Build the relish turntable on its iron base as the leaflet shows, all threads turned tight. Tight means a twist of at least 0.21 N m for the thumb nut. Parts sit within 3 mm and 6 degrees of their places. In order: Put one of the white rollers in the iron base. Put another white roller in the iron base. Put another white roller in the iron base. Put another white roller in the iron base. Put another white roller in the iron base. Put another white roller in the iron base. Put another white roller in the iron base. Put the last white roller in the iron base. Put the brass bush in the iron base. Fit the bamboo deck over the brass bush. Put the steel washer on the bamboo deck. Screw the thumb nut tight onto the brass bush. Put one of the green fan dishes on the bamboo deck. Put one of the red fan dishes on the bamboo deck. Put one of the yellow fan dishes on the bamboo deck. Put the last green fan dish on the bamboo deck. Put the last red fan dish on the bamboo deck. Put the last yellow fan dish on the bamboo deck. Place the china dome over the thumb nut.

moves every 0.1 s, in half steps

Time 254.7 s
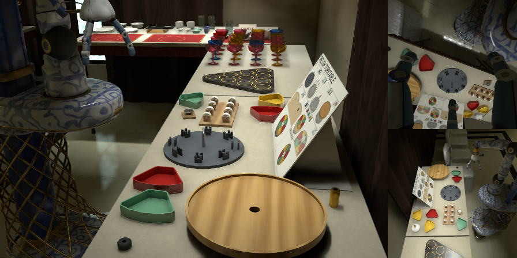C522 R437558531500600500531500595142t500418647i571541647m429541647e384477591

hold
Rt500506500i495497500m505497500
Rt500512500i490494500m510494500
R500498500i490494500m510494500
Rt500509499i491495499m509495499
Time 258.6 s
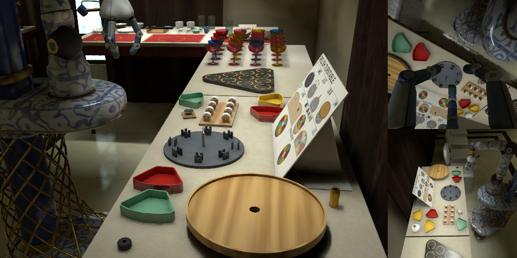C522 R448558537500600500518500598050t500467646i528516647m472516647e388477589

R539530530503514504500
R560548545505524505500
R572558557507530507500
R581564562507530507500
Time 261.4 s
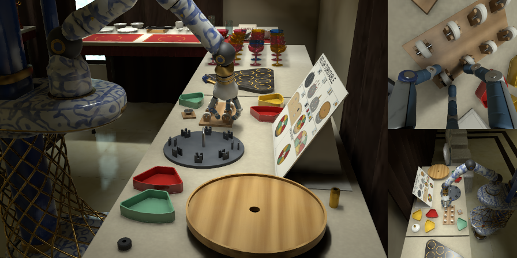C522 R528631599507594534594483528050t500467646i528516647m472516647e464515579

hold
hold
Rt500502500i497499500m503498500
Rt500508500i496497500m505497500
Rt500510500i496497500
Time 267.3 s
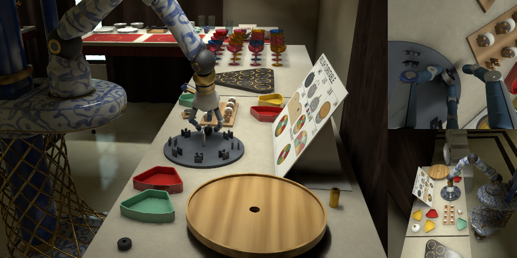C522 R511629571506594534594483530048t500468647i527515647m472516647e455508564

R500456514
R501466532i501501500
R500480565500502500500
R500492591
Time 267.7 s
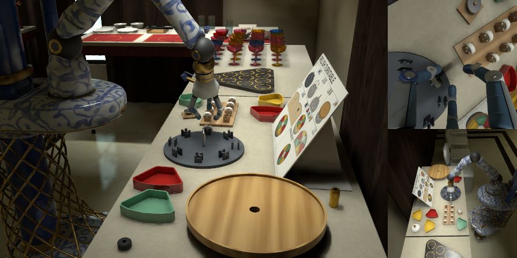C522 R511622582507594533594482529050t500467647i528516647m471516647e452503569

R500500601500502500500
R499502597
R500502577500502502500
R500502553
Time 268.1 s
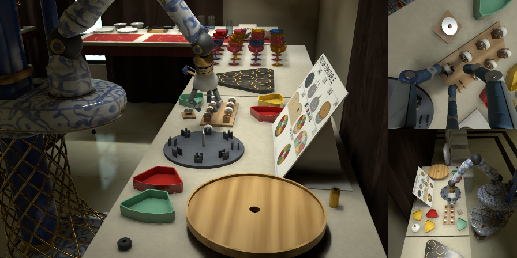C522 R511622599507594533594483528050t500467647i528516647m471516647e453502579

R500502526
R499500508
hold
hold
R502516500
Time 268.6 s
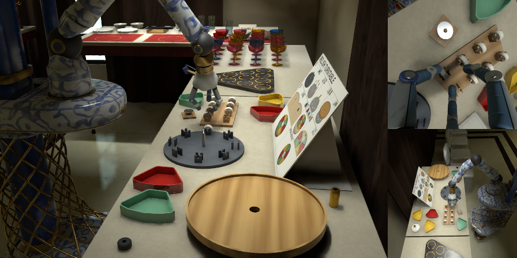C522 R511622603507594533595483528050t500467647i528516647m471516647e454502580

R506534499500498498500
R506540499
R500534500
R498520500
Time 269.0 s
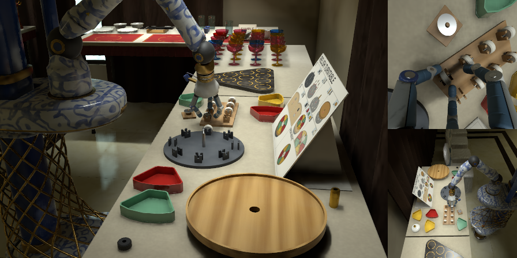C522 R512630603507594533594483529050t500467647i528516647m471516647e458507579

hold
hold
R500500500t500503500i497499500m502499500
Rt500506500i495498500m504497500
hold
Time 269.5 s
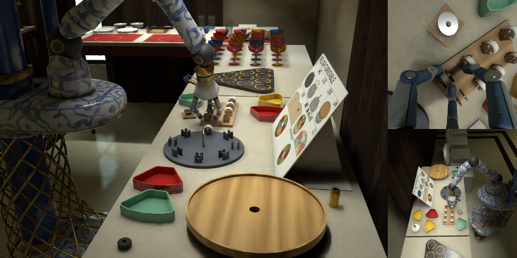C522 R512631603507594533594483529046t500470647i526515647m473516647e458507579

Rt500506500i495497500m504497500
Rt500505500i496497500m505498500
Rt500501500i496498500m505498500
Rt500503499i498499499m503499499
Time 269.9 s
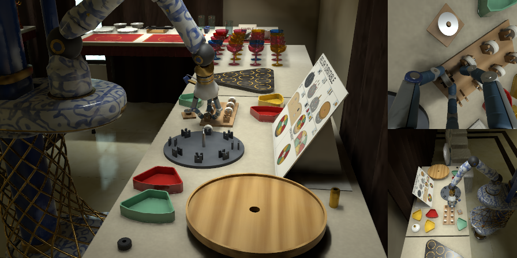C522 R512631603507594533594483529036t500474647i521512647m477513647e458507579

Rt500506497i495497497m505497497
Rt500505498i498499498m502498498
Rt500506498i497498499m503497499
hold
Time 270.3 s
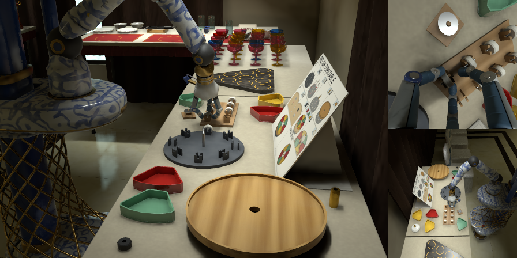C522 R512631602507594533594483529032t500475646i518510645m478514646e458507579

Rt500504499
hold
R500496500
R500474500
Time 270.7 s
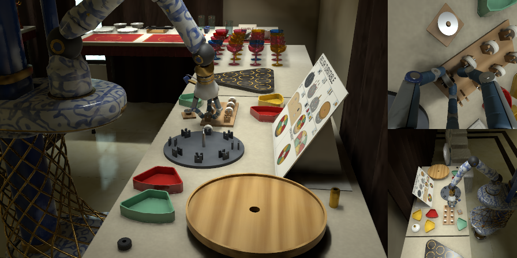C522 R512631602507594533594483529031t500476646i517510645m478514647e458507579

R501450496
R508434476500512500500
R519432452500526502500
R530452422502540502500e478480491
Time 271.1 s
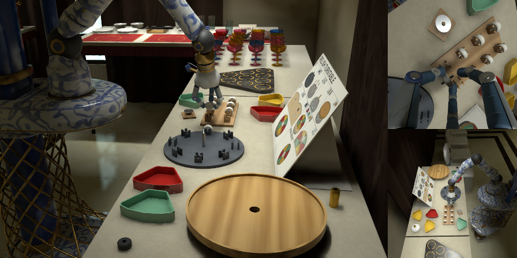C522 R514618597510594532596483520031t500476646i517510645m478514647e452500579

R539476403500552500500
R544492394500558500500m504495498
R544502394500558500500t500504499m505494498
R541516398500554500500t500505499i499499500
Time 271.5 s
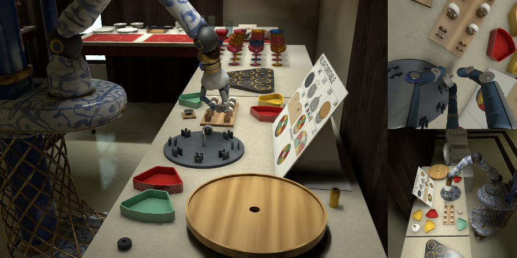C522 R523615575522594527596484480031t500476647i517510645m478514647e452501575

R536532409498548498500i498499499m506493497
R525542439498534498500t500506498i497498499m507493497
R512542474500516498500t500507497i497498498m508492496
R503528491500506500500i497498499
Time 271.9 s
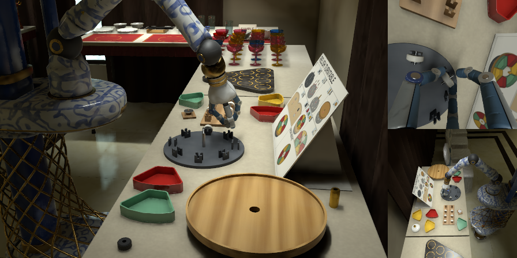C522 R528622561528594520588483456029t500476647i515508644m479514646e457507570

Rt500506498i499500500m506493497
R500500502498500498500t500504499i503502502m503494498
Rt500503499i504503502m502494499
hold
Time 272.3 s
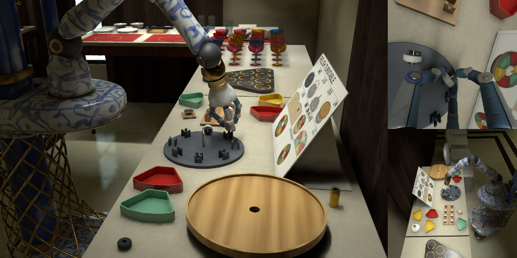C522 R529624561529594519588483455029t500476647i515509645m479514646e457508570

hold
R500504500500502502500m503495498
R500508500498502502500
R500508500498502502500
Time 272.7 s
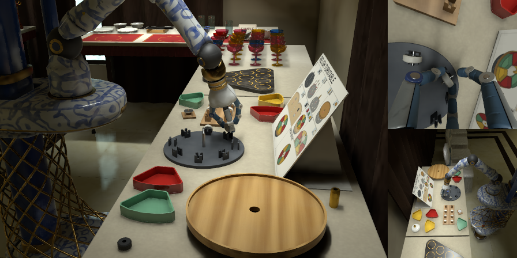C522 R529625561528594519587483455031t500476647i517510645m478513647e458509571

hold
hold
hold
R500500500
R500504500
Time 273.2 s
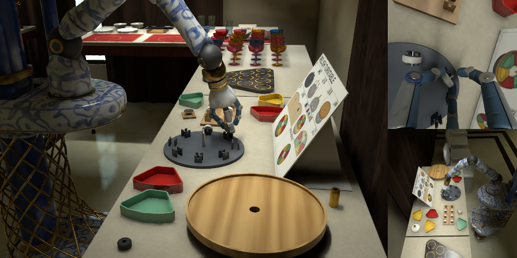C522 R528626561527594518587484454031t500476647i517510645m478513646e458509571

R500510500
R500514500
R500518500
R500518500
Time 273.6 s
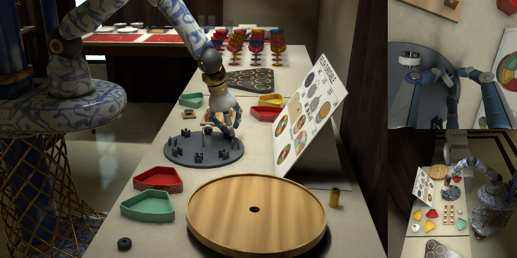C522 R529629561527594518587484454031t500476647i517510645m478513646e459511570

R500512500
R500508500t500503499m503496499
Rt500501500m501499500
Rt500499500m499500500
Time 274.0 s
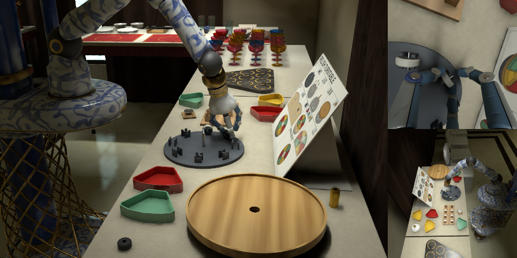C522 R529631561527594518587484454032t500475647i517510645m477514647e460512570

Rt500499500i501501500m499501500
Rt500498500i502501500m498501500
Rt500497500i503502500m498501500
Rt500494500i507504501m495502500
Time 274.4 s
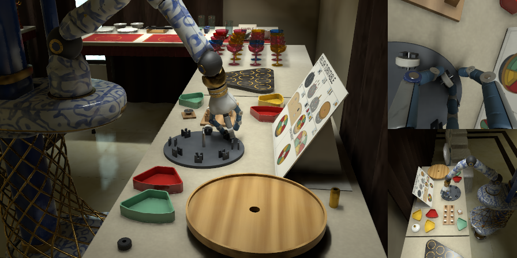C522 R529631561527594518587484454037t500472647i519511645m475515647e460512570

Ri508504501m496502500
Rm498501500
Ri504502501
hold
Rt500500499i502501500
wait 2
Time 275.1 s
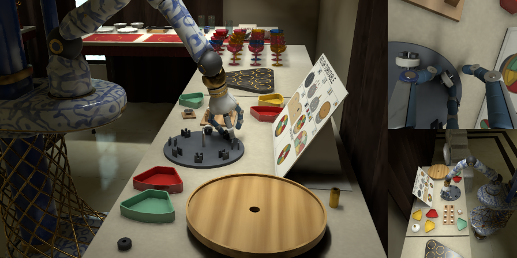C522 R529631561527594518587484454048t500468646i527516646m472516647e460512570

hold
R500478500
R500456502500498500500t500499500i501501500m499500499
R508448515500494500500
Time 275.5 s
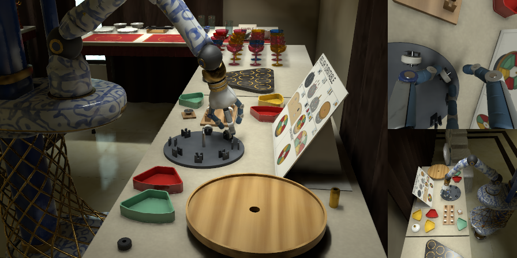C522 R529625561527594518588483455049t500468646i528516646m472516647e458509571

R519454533500486500500m499500500
R532470560500472500500
R536488585502462500500
R526498601502458500500
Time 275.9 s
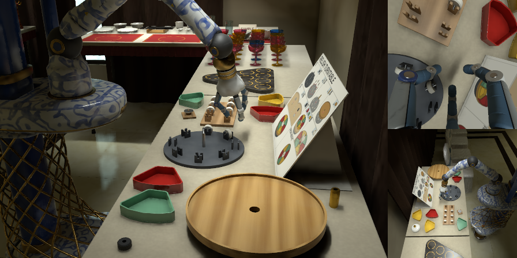C522 R535620576523594524596484475050t500467646i528517646m471516647e459509576

R509498608500454500500
R495498608500452500500
R487500607502454500500
R484504604502456500500
